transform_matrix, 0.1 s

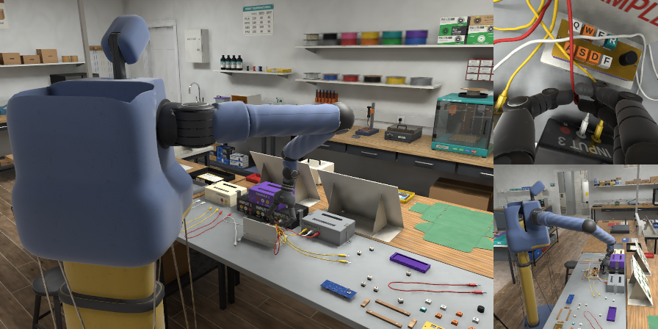R 634 -443 45, -26 17 -95, 22 97 11, 2, tips 0 -14 159, 15 7 160, -15 14 161. Base. Camera -1071 -642 890, 93 19 -30, 20 -98 -1
matrix: -0.941 0.222 -0.256 0.634 0.182 0.968 0.170 -0.443 0.285 0.113 -0.952 0.045; gripper: 0.002; thumb: 0.000 -0.014 0.159; index: 0.015 0.007 0.160; middle: -0.015 0.014 0.161
base: 0.000 0.000 0.000

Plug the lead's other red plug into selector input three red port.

matrix: -0.944 0.217 -0.248 0.635 0.180 0.970 0.162 -0.443 0.276 0.108 -0.955 0.049; gripper: 0.000; thumb: 0.000 -0.012 0.158; index: 0.015 0.004 0.159; middle: -0.015 0.012 0.159
